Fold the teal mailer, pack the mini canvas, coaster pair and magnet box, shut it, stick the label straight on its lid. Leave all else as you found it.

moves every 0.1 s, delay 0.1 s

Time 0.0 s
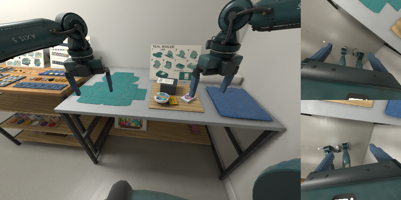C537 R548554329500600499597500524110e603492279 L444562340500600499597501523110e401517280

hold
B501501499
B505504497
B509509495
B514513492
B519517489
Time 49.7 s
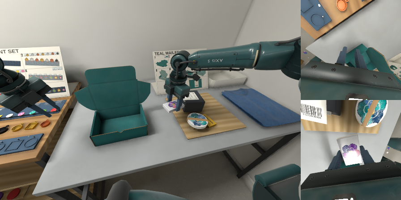C537 R523586349500600500546500411053e586517312 L405575326513597522548474584026e370525243

R443503488500513500500e454494513
R442503488500512500500e450496511
R442504488500508501500e450499508
R442505489
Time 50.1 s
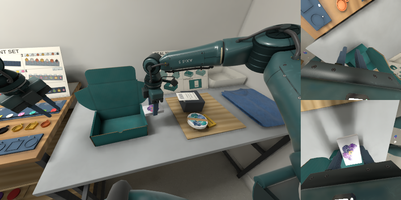C537 R498587344501600500529500404053e566516318 L405576326513597522548474584026e370525243

R443506491
R443509492
R445515493
R451523495
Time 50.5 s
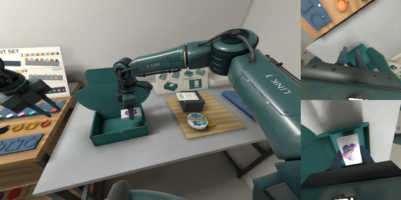C537 R473590339500600500526500404053e543519319 L405576326513597522548474584026e370525243

R467538498
R485548500
R496542500
R500527501501500500517
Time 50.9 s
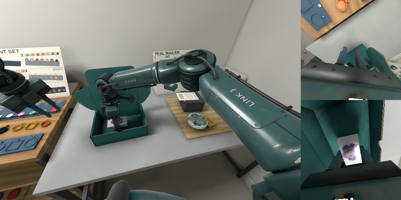C537 R458605338500600500526500404053e527530318 L405576326513597522548474584026e371525243

R501513501
hold
hold
hold
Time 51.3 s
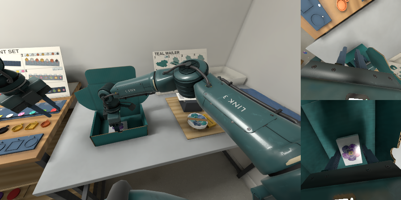C537 R458613338500600500526500404070e526534318 L405576326513597522548474584026e370525243

hold
R500476500e502482498
R501452500
R509444500500500500503
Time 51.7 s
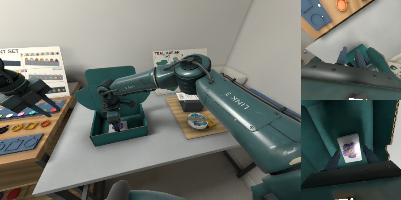C537 R458605338500600501526501404070e527531317 L405576326513597522548474584026e370525243

R520451499499500500508
R536465500
R549480500500500500506
R557491502
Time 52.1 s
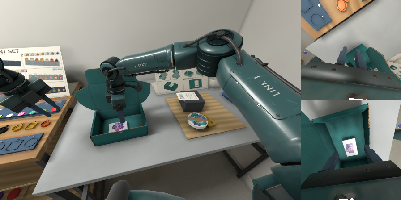C537 R470587338500600500527500404082e538518318 L405575326513597522548474584026e371525243

R558497503499500499507
R558500504e553494496
R558501504500500500506e552495492
R558501504500500500500
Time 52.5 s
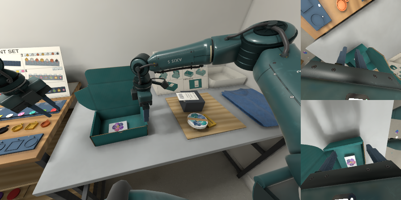C537 R494586339500600500526501404096e561514318 L405576326513597522548474584026e370525243

R559501504499501499506
R558500504
R559501503500500499506
R558500503e545506477
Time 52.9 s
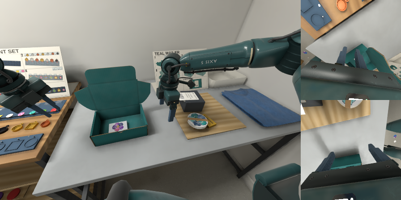C537 R519586341499600500526500403108e584515312 L405576326513597522548474584026e371525243

R557501503e542507475
R557503503e539511474
R557509502
R549522501
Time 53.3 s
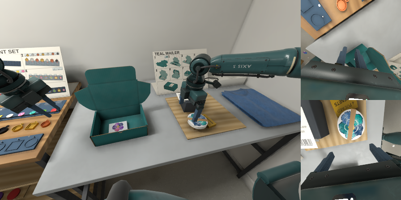C537 R544587342499600500526501404110e603519301 L405576326513597522548474584026e370525243

R537533501e521525485
R521525500e511519493
hold
R500500500
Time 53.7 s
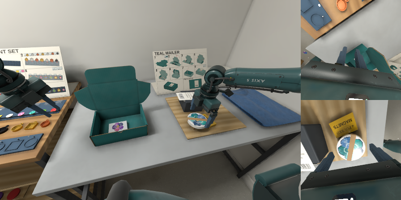C537 R557597343499600500526500403110e612528294 L405575326513597522548474584026e370525243

hold
hold
hold
R500507500
R499513500500500500497
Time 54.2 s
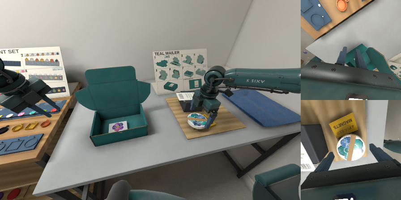C537 R557597343499600500526500403110e613528294 L405576326513597522548474584026e370525243

R499517500
R499515500
R499509500
R499503500
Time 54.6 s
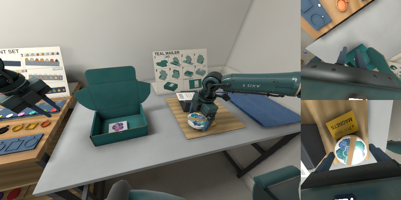C537 R557604343500600500526500403107e612530296 L405576326513597522548474584026e370525243

hold
R501500500500500500475
hold
R500500500
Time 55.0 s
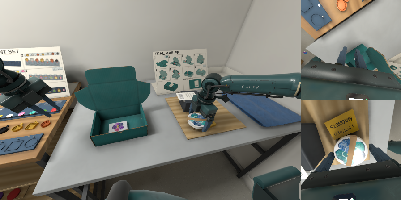C537 R556604343499600500526500403103e612530296 L405576326513597522548474584026e370525243

hold
R500499500
R500491500
R500483500
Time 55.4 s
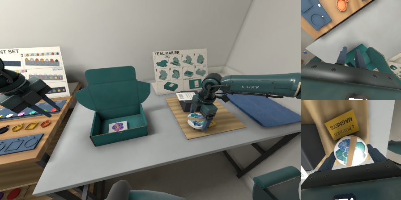C537 R556604343499600500526500403094e612530296 L405576326513597522548474584026e370525243

R499479500
R499480500
R500487500
R500494500
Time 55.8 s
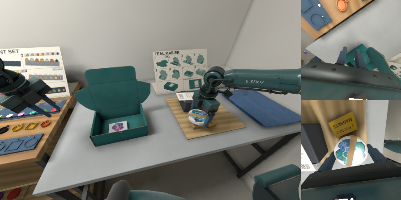C537 R556597342500600500526500403094e613529294 L405576326513597522548474584026e370525243

R500499500
hold
R498497500
R486484499
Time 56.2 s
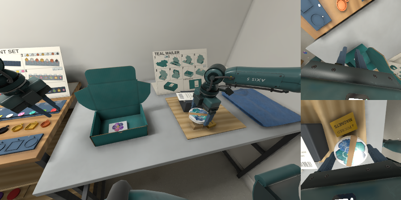C537 R556596343499600500526500403094e613528294 L405576326513597522548474584026e370525243

R472471498e485481511
R456475497
R446488496
R442497496
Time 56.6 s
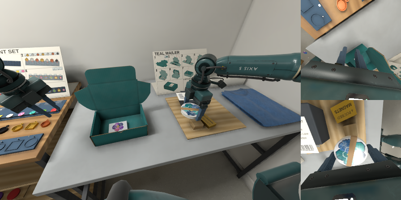C537 R543587341500600500526500404094e606522299 L405575326513597522548474584026e370525243

R441499496
R442499496e455490524
R442500497e453491521
R442502499500500501500e451495519
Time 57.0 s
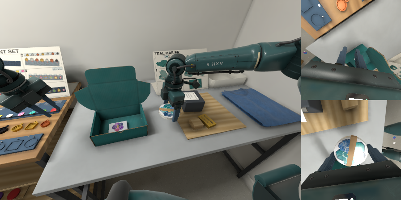C537 R517586339501600500526500403094e588517311 L405575326513597522548474584026e370525243

R442503500
R441503501
R442504501
R442505500
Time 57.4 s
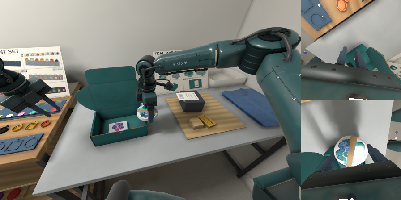C537 R492588339500600500526499403094e565517318 L405576326513597522548474584026e370525243

R442506500
R443509499
R447515497e447514495
R461530498e459520495
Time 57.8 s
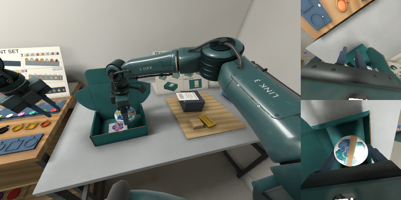C537 R467592338500600499526499403094e541522319 L405576326513597522548474584026e370525243

R476541499e473525497
R490537501
R498526501501500501512
R501513501
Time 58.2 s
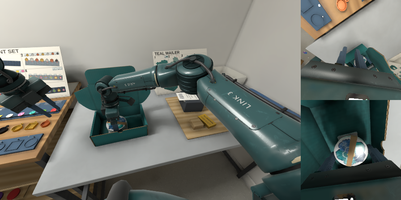C537 R458607338500600500526500403094e528531318 L405576326513597522548474584026e371525243

R501503500500500500500
hold
R501496501
R502476501
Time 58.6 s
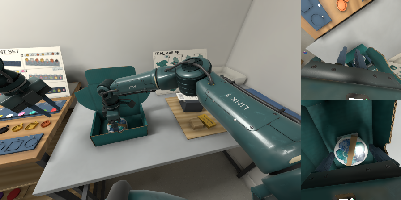C537 R458608338500600500526500403106e527533318 L405576326513597522548474584026e370525243

R505454501
R519450500
R535460500
R549475503500499500500
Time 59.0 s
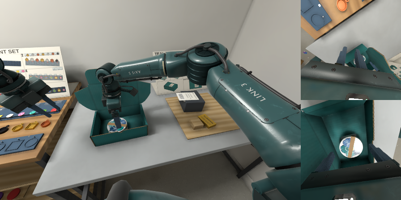C537 R464591338500600500526501403106e533524318 L405576326513597522548474584026e371525243

R556488504500498500500e554485502
R560496506499497499500e555490499
R561500507499497499500
R562502507
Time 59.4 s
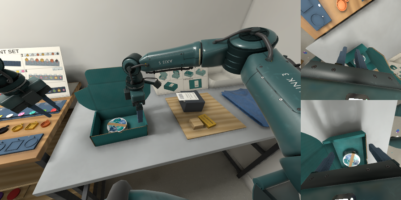C537 R488586340500600500529501404106e555517319 L405576326513597522548474584026e370525243

R561501507500498499500
R560500507500497499500
R561500506499497499503
R561500506499498500500e547504479
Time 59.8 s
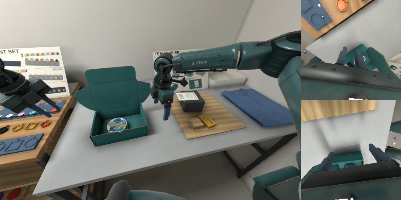C537 R513586343500600501533501406106e579518315 L405576326513597522548474584026e370525243

R561500506500498500500
R560500505500498499500
R561501505500498499500
R559501505500498499500
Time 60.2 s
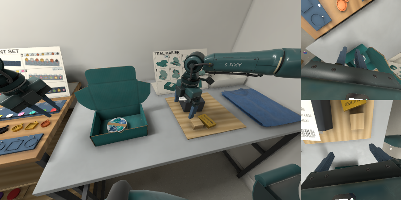C537 R539586346499600500536501407109e599521305 L405575326513597522548474584026e370525243

R560503505500498499500e530511473
R556512505500498499500e525511475
R549524505500498499500
R538540503
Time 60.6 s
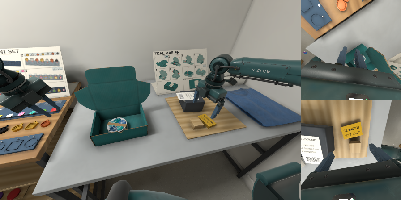C537 R564590348499600501539501408109e613526293 L405575326513597522548474584026e370525243

R526547502
R513532501
R503511500
hold
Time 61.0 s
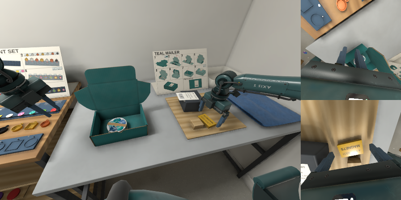C537 R573605349500600500539500408109e617533290 L405575326513597522548474584026e370525243

hold
R500506501500500500496
R499513501500499500491
R499517500
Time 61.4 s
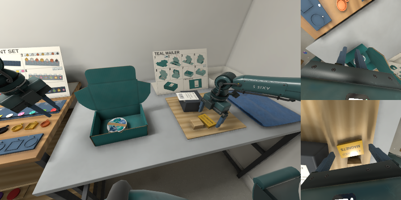C537 R573607349500600500539500408101e617533290 L405575326513597522548474584026e370525243

R498516500
R499509500e500506501
R500503500
hold
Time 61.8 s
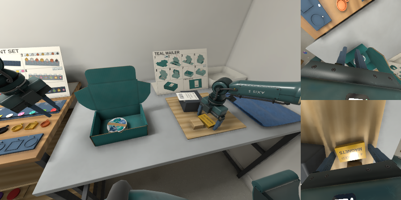C537 R573612349500600500540500408100e616535292 L405575326513597522548474584026e370525243

R500500500500500500467
hold
hold
hold
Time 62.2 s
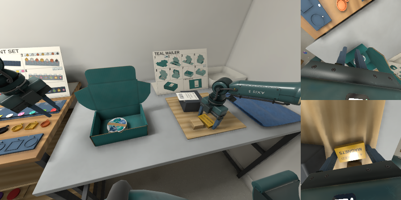C537 R573612349500600500540500408083e616536292 L405575326513597522548474584026e370525243

hold
hold
R500499500
R500492500
R500484500
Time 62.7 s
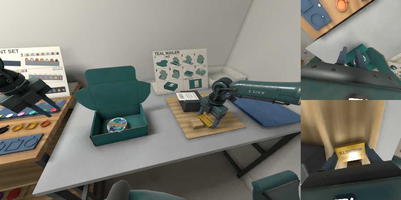C537 R573611349500600500540500408079e616536292 L405575326513597522548474584026e370525243

R500480500
R500481500
R500488500
R500496500
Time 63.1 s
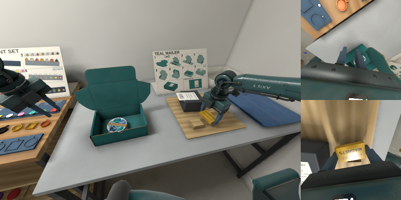C537 R573603349500600501540501408079e617534290 L405575326513597522548474584026e370525243

hold
hold
R496475500
R490452499500501500500
R471457497500502500500
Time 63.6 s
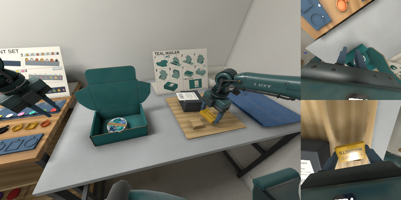C537 R572599349500600500540500408079e617533290 L405575326513597522548474584026e370525243

R451476495499503500500e481483521
R439490493499503500500e474482527
R438495493500503500500e470485528
R438498492501503501500e467488528
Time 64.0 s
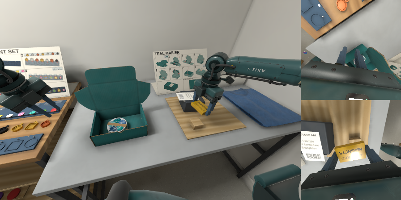C537 R554587347500600500537500407079e610527297 L405576326513597522548474584026e371525243

R438500492500503501500e464489527
R438501493500503501500e459491527
R437501493500503501500e455491525
R438501494500503501500
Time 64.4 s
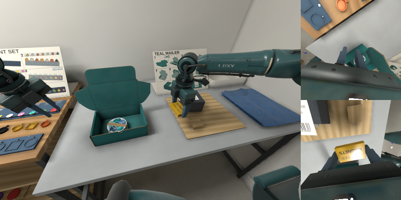C537 R528586343500600500532500405079e593522309 L405576326513597522548474584026e370525243

R439502495500503501500
R438503496500503501500
R438504497500503501500
R438505497
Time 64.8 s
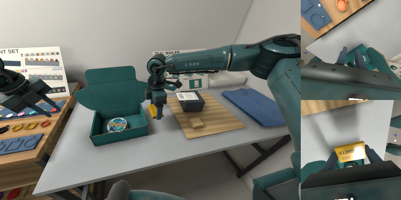C537 R501587341500600500528500404079e571520318 L405575326513597522548474584026e370525243

R438505497e441504505
R438506496501500500500e440505500
R441510496e442510496
R451523497e451518495
